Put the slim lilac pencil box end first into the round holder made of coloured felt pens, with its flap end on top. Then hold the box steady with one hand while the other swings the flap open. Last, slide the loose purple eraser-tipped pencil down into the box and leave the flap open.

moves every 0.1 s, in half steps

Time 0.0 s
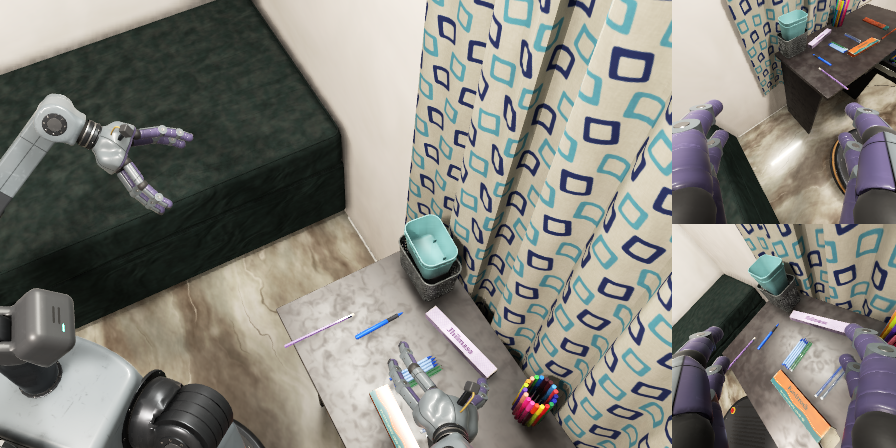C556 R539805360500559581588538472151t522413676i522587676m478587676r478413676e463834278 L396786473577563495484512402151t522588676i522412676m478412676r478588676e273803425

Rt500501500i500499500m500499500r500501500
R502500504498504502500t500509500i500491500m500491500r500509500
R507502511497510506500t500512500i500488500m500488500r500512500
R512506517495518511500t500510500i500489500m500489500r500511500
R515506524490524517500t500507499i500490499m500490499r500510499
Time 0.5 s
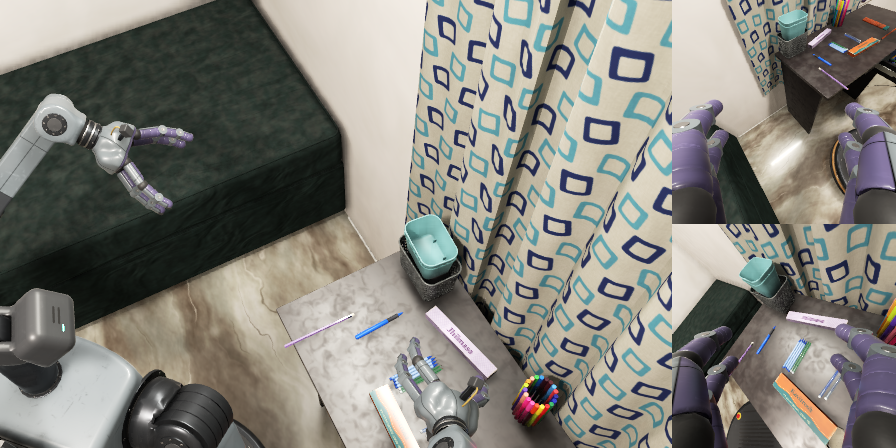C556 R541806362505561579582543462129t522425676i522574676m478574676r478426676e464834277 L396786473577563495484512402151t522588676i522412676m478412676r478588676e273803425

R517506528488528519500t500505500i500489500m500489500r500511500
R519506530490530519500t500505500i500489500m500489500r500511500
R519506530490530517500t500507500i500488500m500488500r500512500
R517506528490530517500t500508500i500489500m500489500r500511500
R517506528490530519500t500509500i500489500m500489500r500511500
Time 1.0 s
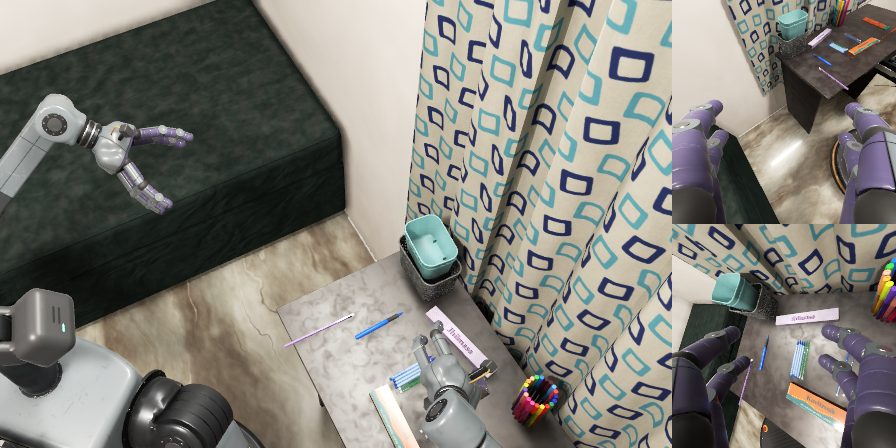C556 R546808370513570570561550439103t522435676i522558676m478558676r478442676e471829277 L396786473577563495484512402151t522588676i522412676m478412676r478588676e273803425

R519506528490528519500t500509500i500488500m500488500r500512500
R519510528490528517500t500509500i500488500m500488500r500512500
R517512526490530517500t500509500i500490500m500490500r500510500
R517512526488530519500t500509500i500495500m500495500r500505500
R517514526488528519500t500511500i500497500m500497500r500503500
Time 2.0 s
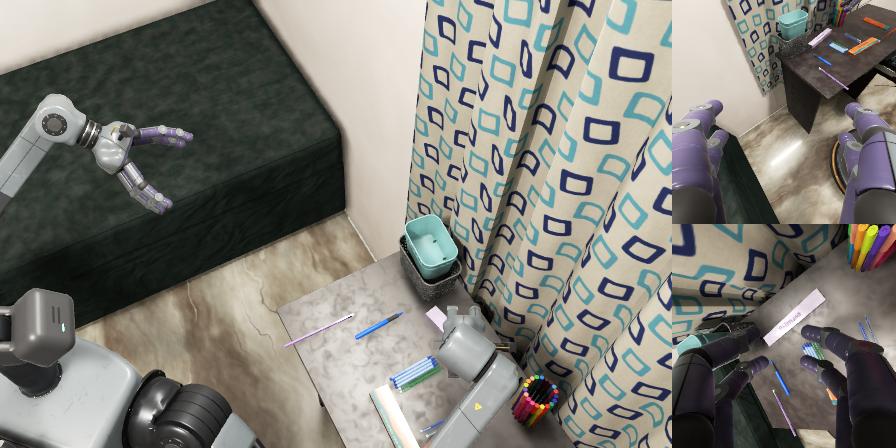C556 R556818384515589543495544410045t522465675i522529674m478529674r478471674e491816283 L396786473577563495484512402151t522588676i522412676m478412676r478588676e273803425

R514530520490528517500
R514532520488530517500
R512534519488530519500i500504500m500504500r500496500
R512534517490528519500
R512538516490528517500
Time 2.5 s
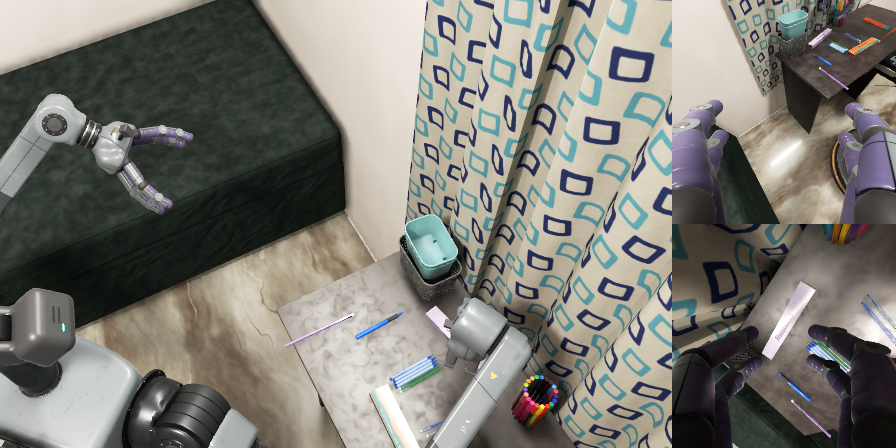C556 R560828388508595530463531412062t522459676i522541676m478541676r478459676e499809288 L396786473577563495484512402151t522588676i522412676m478412676r478588676e273803425

R510540515490528517500
R510540517490528519500
R510540517490530519500
R512540516490530517500
R512540516490528517500
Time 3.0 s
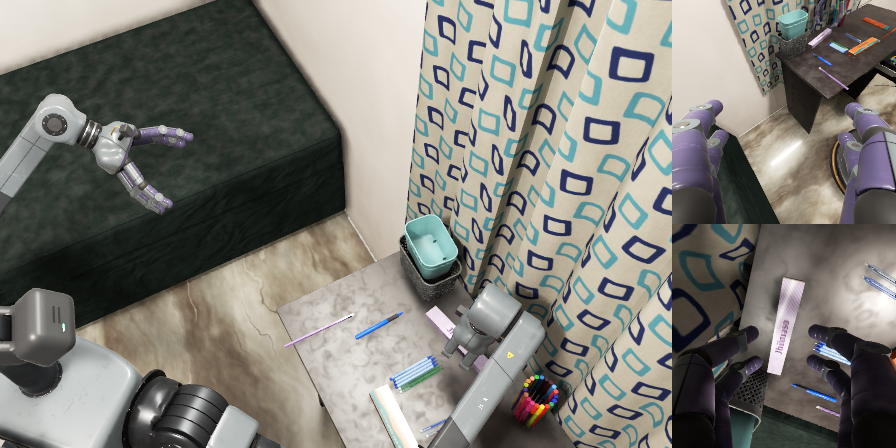C556 R563840393498598518436512424062t522459676i522541676m478541676r478459676e506803295 L396786473577563495484512402151t522588676i522412676m478412676r478588676e273803425

R512540516492528519500
R511536513492526515500
R507528509495518511500e509498523
R504516504497510506500e504504517
R502506502500504502500
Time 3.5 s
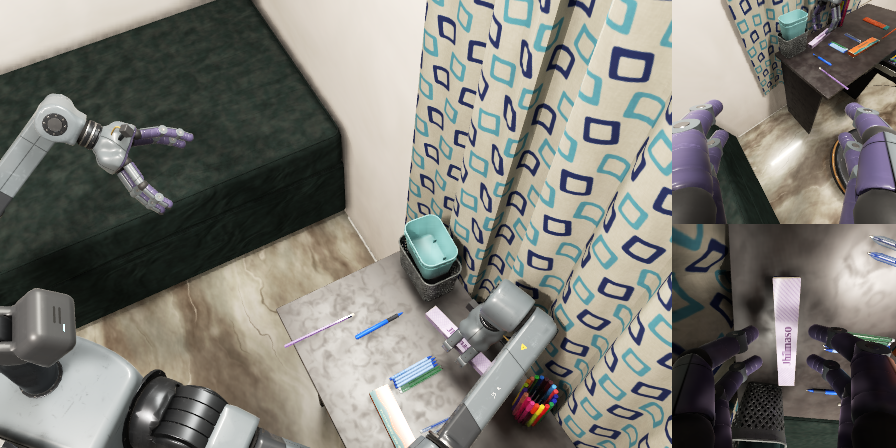C556 R564847395489598513423500437062t522459676i522541676m478541676r478459676e510801302 L396786473577563495484512402151t522588676i522412676m478412676r478588676e273803425

R500500500500502500500
hold
Rt500501500i500499500m500499500r500501500
R500506500t500505500i500491500m500491500r500509500
R498518498i500490500m500490500r500510500
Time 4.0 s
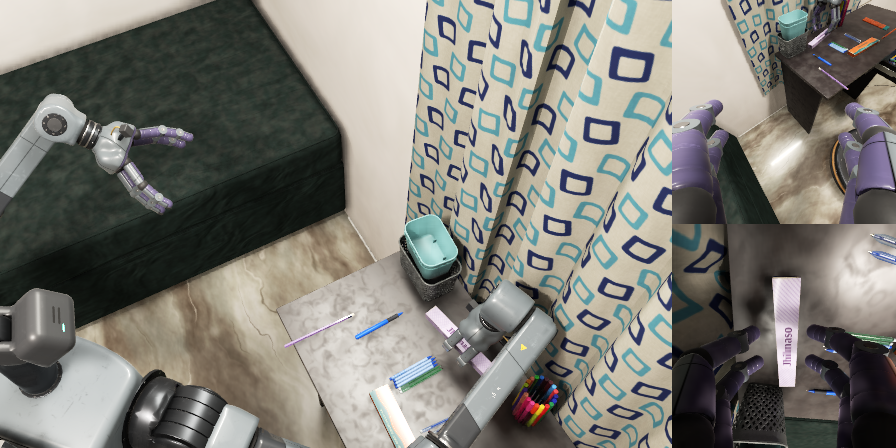C556 R564848395489598513422500437055t522462676i522536676m478536676r478464676e510801302 L396786473577563495484512402151t522588676i522412676m478412676r478588676e273803425

R498524496t500505500i500495500m500495500r500505500
R499524494500502500500t500505500i500497500m500496500r500504500
R500524496t500501500i500499500m500499500r500501500
R500524496t500507498i500488497m500489497r500511497
R498518496t500501500i500499500m500499500r500501500
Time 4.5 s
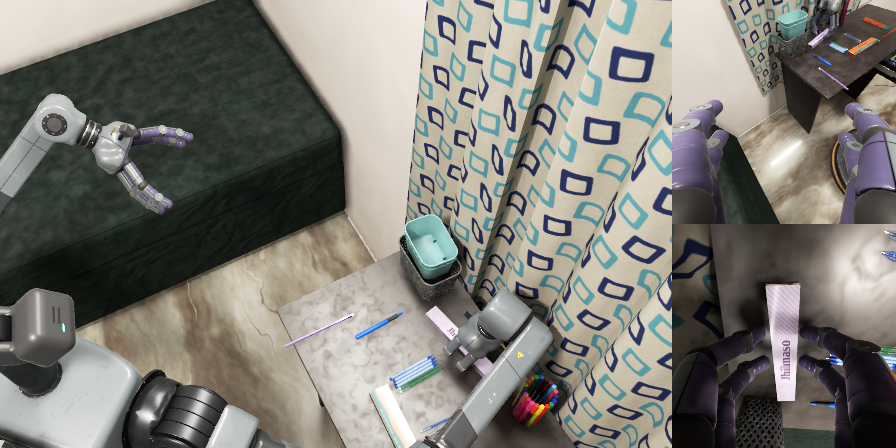C556 R564855394489599513422500438038t522470675i522526675m478527675r478473675e508803301 L396786473577563495484512402151t522588676i522412676m478412676r478588676e273803425

Rt500507498i500492498m500491498r500509498
Rt500499501i500505501m500504501r500496501
Ri500504501m500504501r500496501
Rt500498501i500502501m500503501r500497501
R500500500t500503501i500497501m500497501r500503501
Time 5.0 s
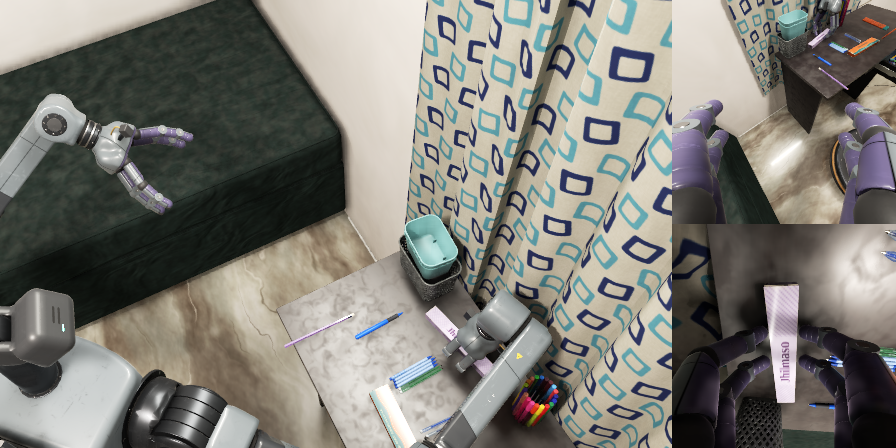C556 R564855394489599513422500438038t522471676i522528675m478529676r478471676e508803301 L396786473577563495484512402151t522588676i522412676m478412676r478588676e273803425

R500498500
Rt500505500i500496500m500495500r500505500
Rt500506500i500495500m500495500r500505500
Rt500506500i500495500m500498500r500505500
Rt500503499i500496499m500496499r500504499
Rt500506497i500490496m500489496r500510496
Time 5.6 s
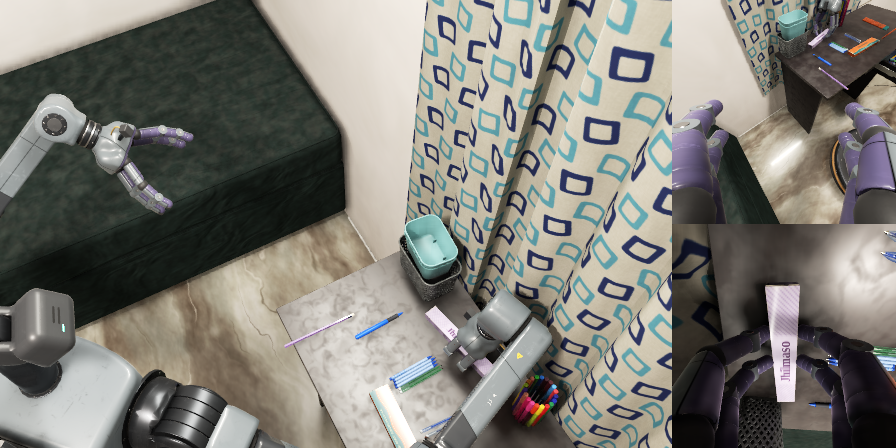C556 R564855394489599513422500438029t522476677i522525676m478525677r478476677e508803301 L396786473577563495484512402151t522588676i522412676m478412676r478588676e273803425

Rt500510496i500484494m500483494r500515494
Rt500510496
hold
hold
R500480500501496494500
R500458500500490486500
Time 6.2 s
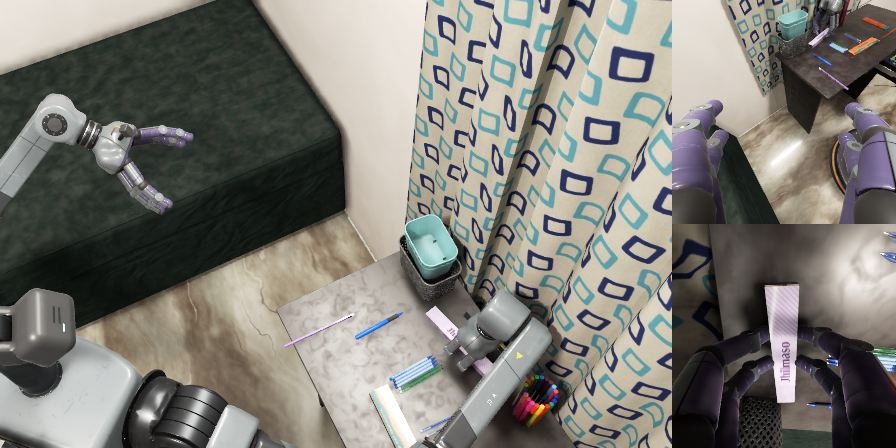C556 R564854394491599513423501437027t522477675i522523675m478523676r478477676e508803300 L396786473577563495484512402151t522588676i522412676m478412676r478588676e273803425

R498436498499484478500
R501426494497480473500
R507430489497478471500
R514442483497478471500
R518450480497480471500
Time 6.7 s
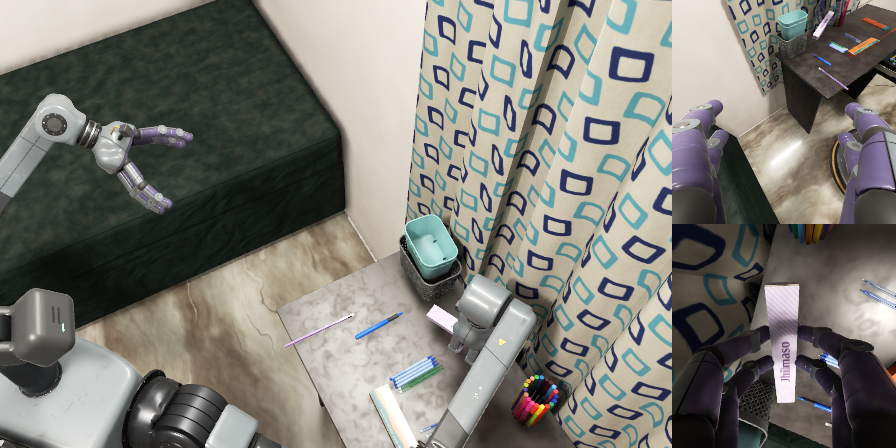C556 R567836391513598512438518424027t522477675i522523675m478523676r478477676e507799294 L396786473577563495484512402151t522588676i522412676m478412676r478588676e273803425

R521454478497478470500
R519456478497478470500
R519458476497478471500
R521458476497478471500
R521460478497480470500
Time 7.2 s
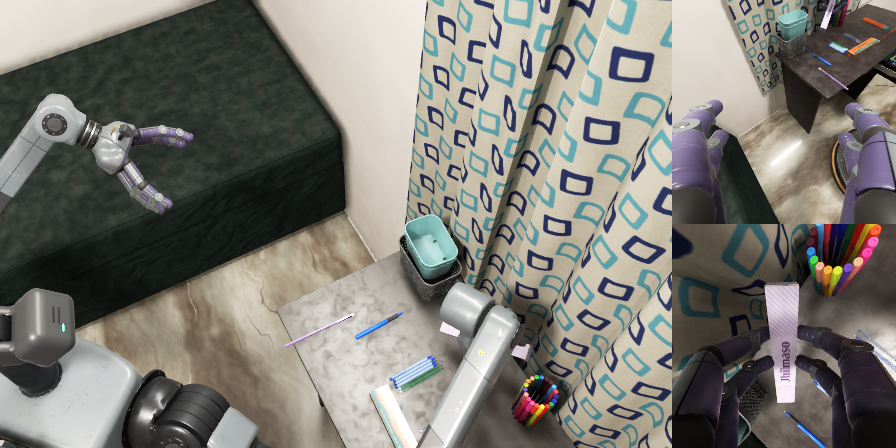C556 R572825386535592516460530413027t522477675i522523675m478523676r478477676e503802287 L396786473577563495484512402151t522588676i522412676m478412676r478588676e273803425

R519460478497480470500
R519460478497478470500
R521460476497478470500
R521460476497478471500
R521460476497478471500
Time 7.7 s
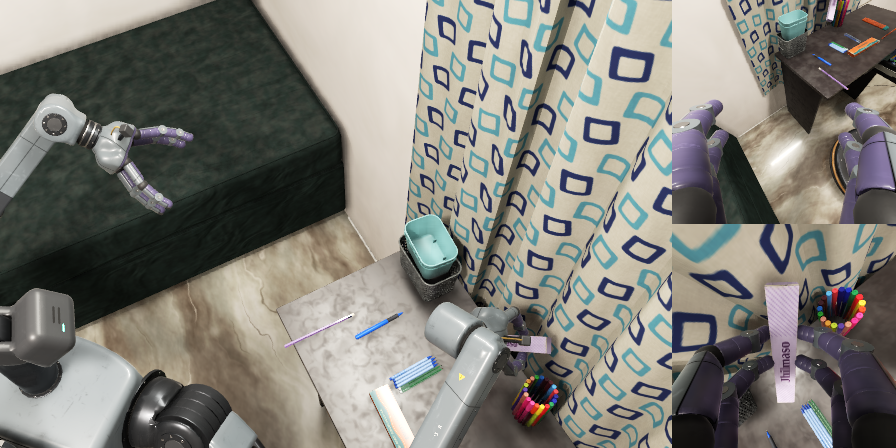C556 R579813380556579523489535407027t522477675i522523675m478523676r478477676e495807279 L396786473577563495484512402151t522588676i522412676m478412676r478588676e273803425

R521462476497478470500
R521460476499480470500
R521460476499480470500
R521460476499478470500
R523460474497478470500
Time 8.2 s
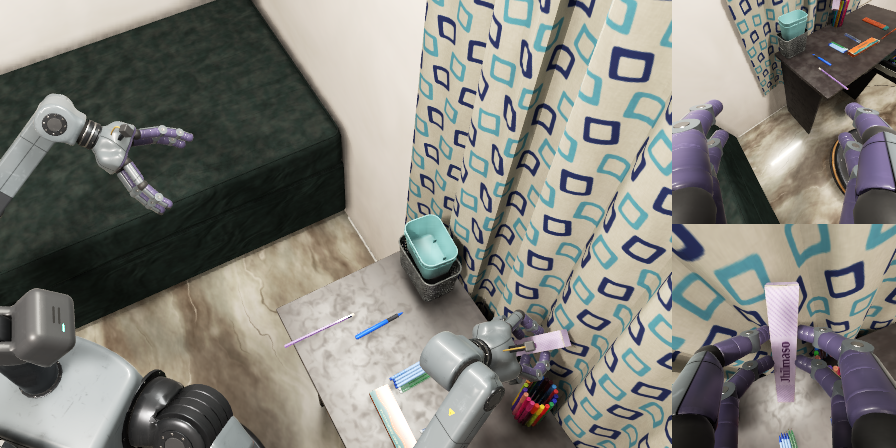C556 R586800373571560537521532408027t522477675i522523675m478523676r478477676e486813273 L396786473577563495484512402151t522588676i522412676m478412676r478588676e273803425

R523460472497478470500
R519464472499478470500
R513474471499478470500
R508484469499478470500
R504492466499478470500
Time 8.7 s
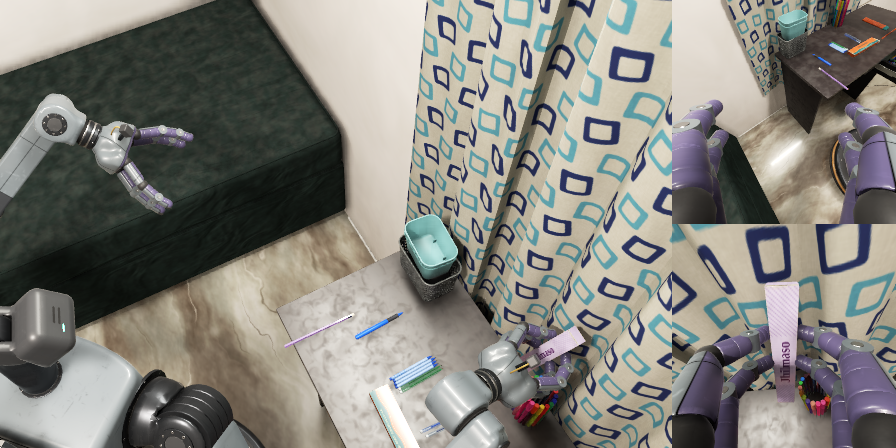C556 R591791365576539552548520414027t522477675i522523675m478523676r478477676e474818267 L396786473577563495484512402151t522588676i522412676m478412676r478588676e273803425

R502498466499478470500
R500500466499478470500
R500502468499478472500
R501502474501482476500
R502502480500488482500
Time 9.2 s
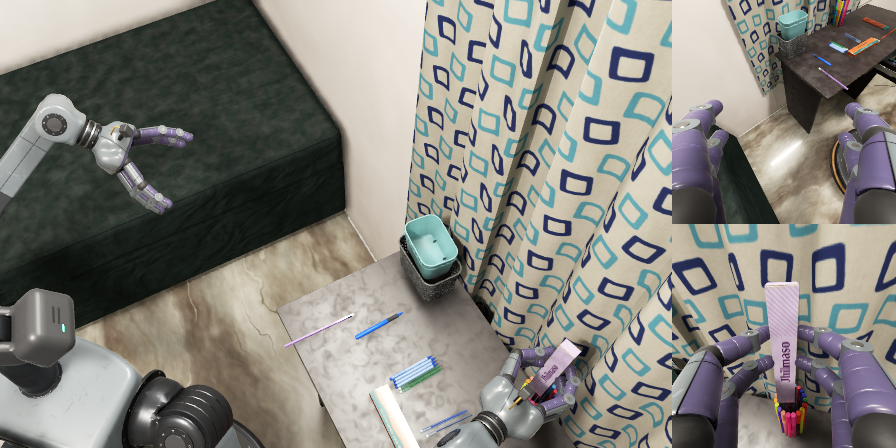C556 R591790357572520566567503426027t522477675i522523675m478523676r478477675e461823264 L396786473577563495484512402151t522588676i522412676m478412676r478588676e273803425

R501500490501494490500
hold
hold
hold
hold
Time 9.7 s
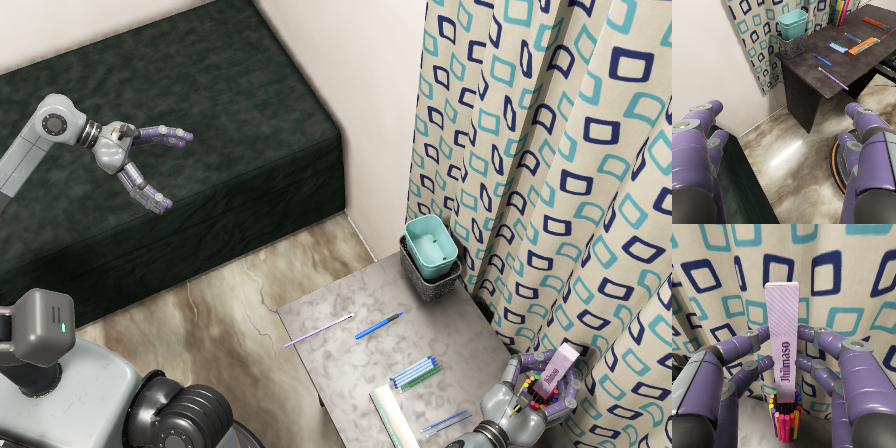C556 R591790356572517568569500427027t522477675i522523675m478523676r478477675e460825265 L396786473577563495484512402151t522588676i522412676m478412676r478588676e273803425

Rm500504500r500496500
Rm500507502r500493502
Rr500493502
Rm500507501r500493501
Rm500507501r500493501
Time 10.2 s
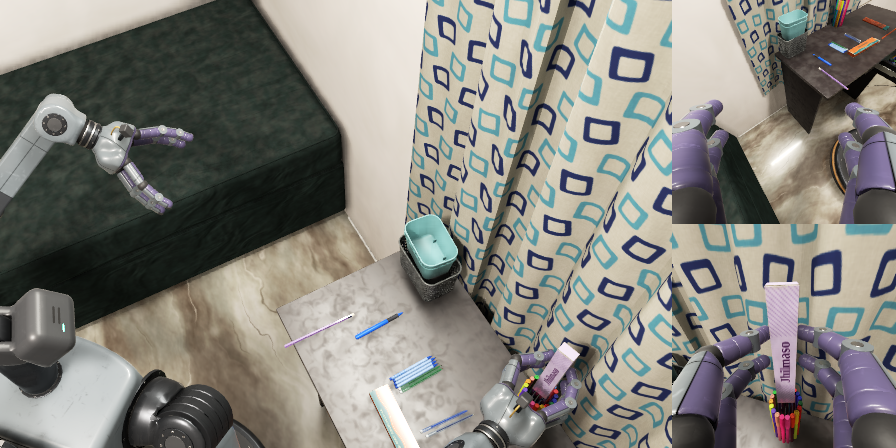C556 R591790356572517568569500427027t522477675i522523675m478530677r478470677e460825265 L396786473577563495484512402151t522588676i522412676m478412676r478588676e273803425

Rm500507501r500493501
Rm500507501r500493501
hold
hold
hold
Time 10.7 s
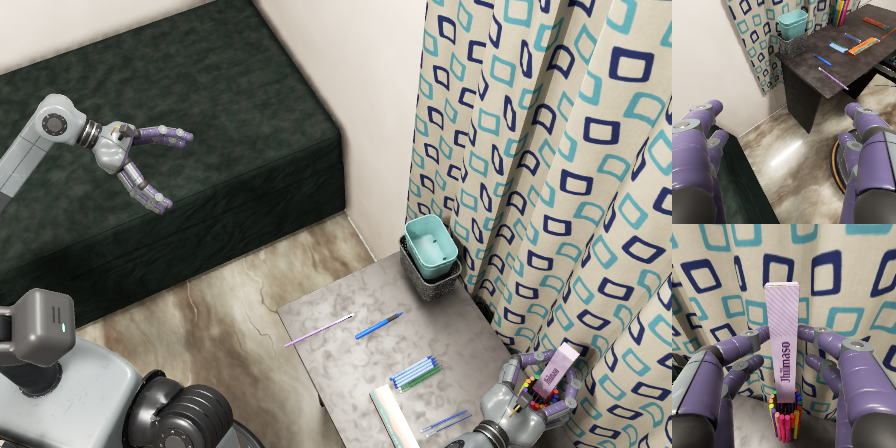C556 R591790356572517568569500427027t522477675i522523675m478539678r478461678e460825265 L396786473577563495484512402151t522588676i522412676m478412676r478588676e273803425

R500518502m500510499r500490499 L517498490
R500538502 L539498476498500498500
R500550500m500510499r500490499 L565498463496502496500
R500554500500498500500m500510499r500490499 L580498455
R500558500m500510498r500490498 L584498451496502496500
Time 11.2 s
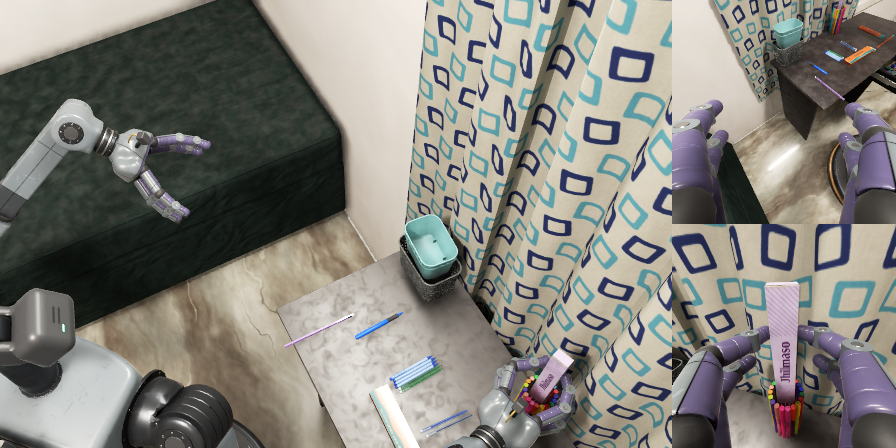C556 R591800356571517568569500428027t522477675i522523675m478551677r478449677e456828267 L409786466578562493483510402151t522588676i522412676m478412676r478588676e280805429

R500562500m500509498r500491498 L586498451
R500562500 L584496449496500496500
R500562500 L584496449497500494500
R500564500 L584498449497502494500
R500562500 L584498451496502496500
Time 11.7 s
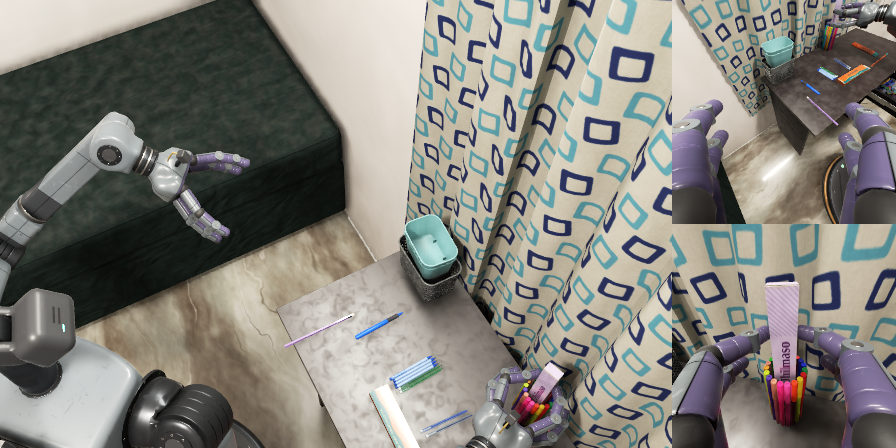C556 R591817356571517568569500428027t522477675i522523675m478560675r478440675e450835272 L433785452581558490482508402151t522588676i522412676m478412676r478588676e296807434

R500562500498500502500 L584498453496502496500e567508514
R498556500496500504500 L586496451497502494500e569508510
R498530498488500513500 L586496449e567504510
R498504500484500518500 L584498449496500496500e568502508
R498496500486500515500 L582498449496500496500e568502504
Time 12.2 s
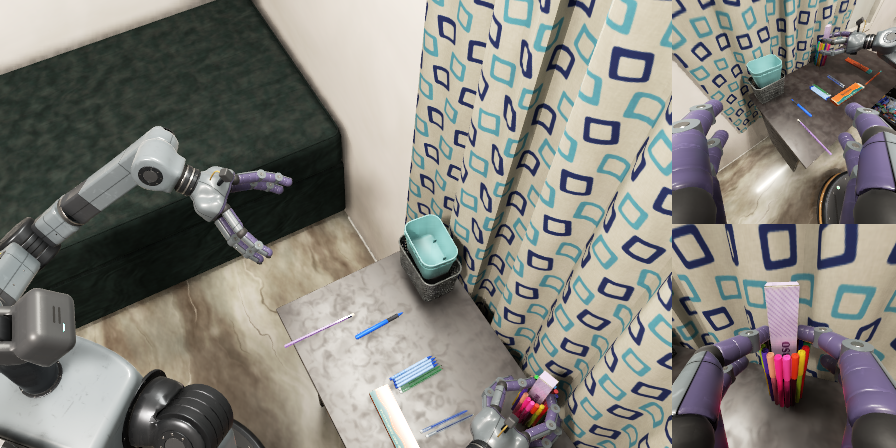C556 R590828356569527567569500428027t522477675i522523675m478560675r478440675e450832269 L457784438583555487481505402151t522588676i522412676m478412676r478588676e315808438

L584498451497500494500
L586498453497502494500
L586498453496502496500
L584498451496500496500
L584496451497500494500
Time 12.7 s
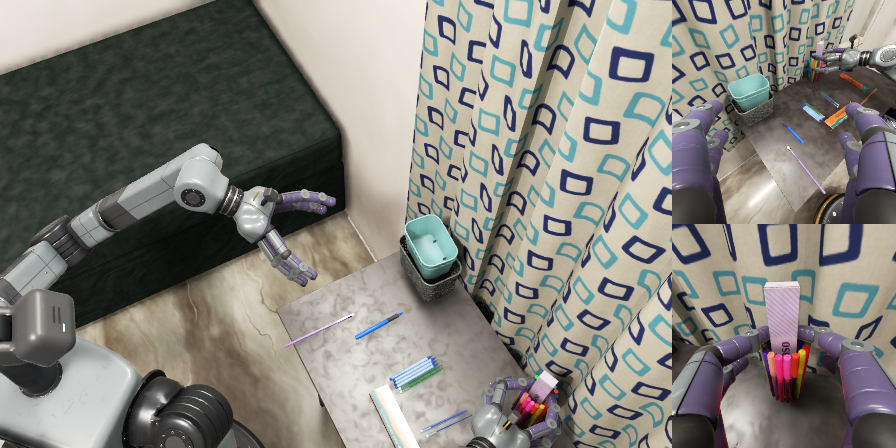C556 R590828356569531566569500428027t522477675i522523675m478560675r478440675e452830267 L481784424584551484480502402151t522588676i522412676m478412676r478588676e335806437

L584498451497500494500e573498482
L582498453496500496500e571496480
L567498463498500496500e556494482
L545498475498500496500
L521498488
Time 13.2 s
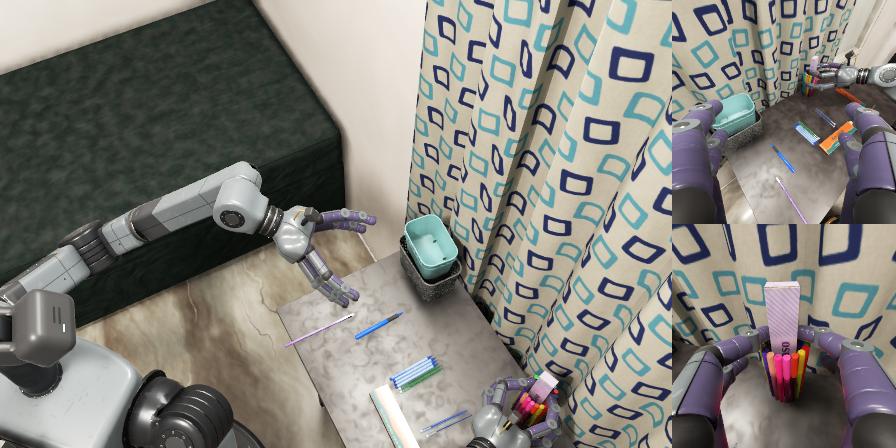C556 R590828356568531566569500428027t522477675i522523675m478560675r478440675e452829267 L500783413586548481479500402151t522588676i522412676m478412676r478588676e352804433

L506500499
hold
hold
Rt500505501i500495501m500488501r500511501
Rt500508501i500494502m500487501r500513501
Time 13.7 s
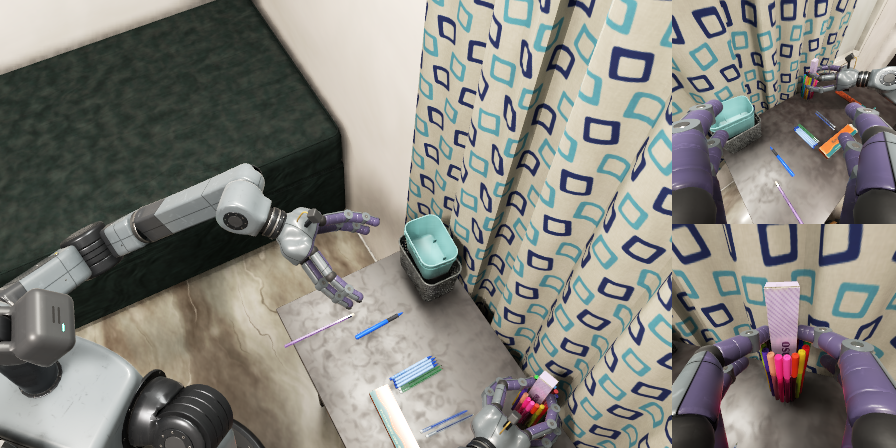C556 R590828356568531566569500428028t522477676i522524676m478558676r478442676e452829267 L501783412586547482479500402151t522588676i522412676m478412676r478588676e352804433

R500500500t500512501m500486500r500514500
Rt500515498i500490499m500486499r500514499
Rt499515495i500486496m500486499r500514499
Rt499512493m500486498r500514498
Rt499505494m500486497r500514497
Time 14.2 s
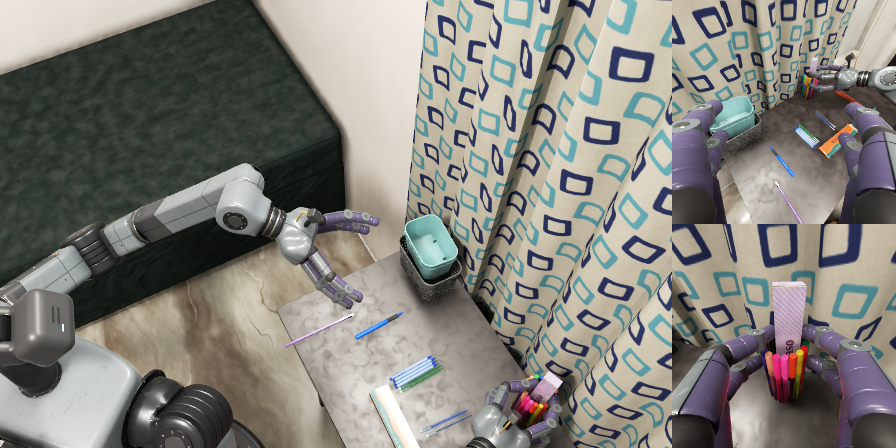C556 R590828356568531566569500428027t522482678i522528680m478539676r478461675e452829267 L501783412586547482479500402151t522588676i522412676m478412676r478588676e352804433

Rt499501495m500486497r500514497
Rt500502494
hold
hold
hold
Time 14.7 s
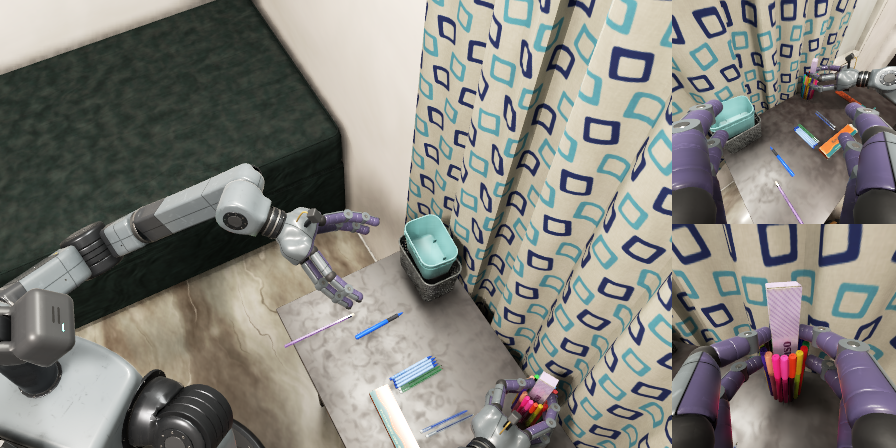C556 R590828356568531566569500428028t521477673i522524678m478538675r478462675e452829267 L501783412586547482479500402151t522588676i522412676m478412676r478588676e352804433

Lt500499501i500501500m500501500r500499500
Lt500479508i500509504m500509504r500491504
Lt500440512i500535511m500535511r500465511
Lt500408501i500563511m500563511r500437511
Lt500393474i500559506m500559506r500441506
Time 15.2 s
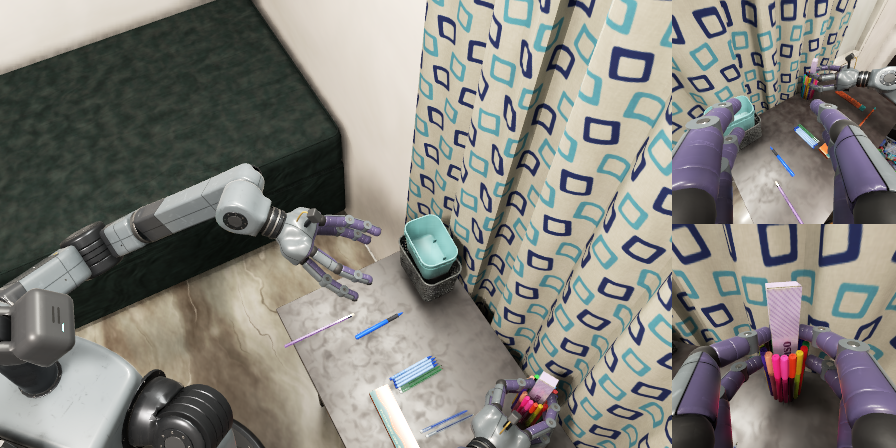C556 R590828356568531566569500428028t521477673i522524678m478538675r478462675e452829267 L501783412586547482479500402062t522527688i522445687m478445687r478555687e352804433

Li500546500m500546500r500454500
Lt500467481i500522498m500522498r500478498
Li500515499m500505500r500495500
Lt498488491i500523495m500504496r500496496
Lt491498496i500528481m500506484r500494484
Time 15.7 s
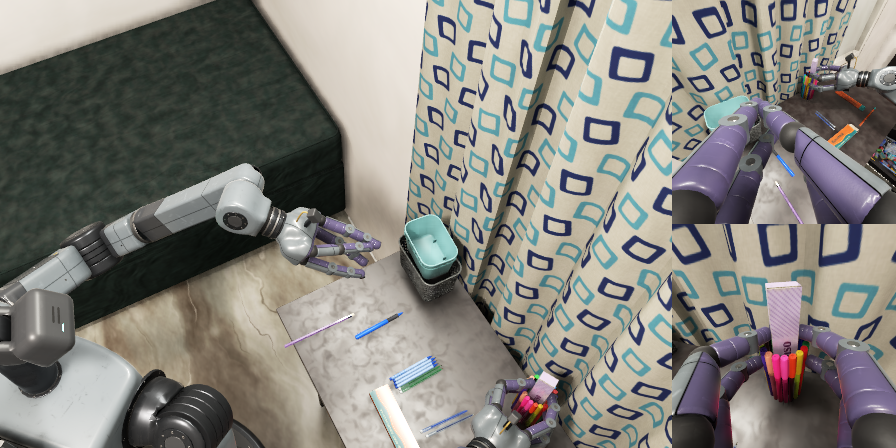C556 R590828356568531566569500428028t521477673i522524678m478538675r478462675e452829267 L501783412586547482479500402000t522475674i522464689m478487686r478513686e352804433

Lt483516500i500527459m500508460r500492460
Lt481523500i500521448m500497451r500503451
Lt488523503i500514455m500494461r500506461
Lt495512501i500499478m500496483r500504483
Li500496494m500496496r500504496
